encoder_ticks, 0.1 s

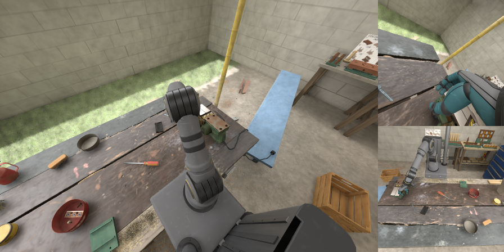R joints 11 31 -14 97 -37 29 70, 511 -253 970, -2 -1 -100, 46 -89 0, 27, tips 13 19 105, 20 59 105, 5 59 105. Torso joints 593. Base. Head -38 52. Camera -1 112 1559, 49 -39 -78, -62 -78 0
2174,2405,1889,3154,1624,2383,2846,27,13,19,105,20,59,105,5,59,105,593,0,0,2048,1612,2634

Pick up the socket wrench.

2099,2541,1897,3051,1598,2401,2981,24,13,24,104,20,58,105,5,56,104,593,0,0,2048,1613,2634
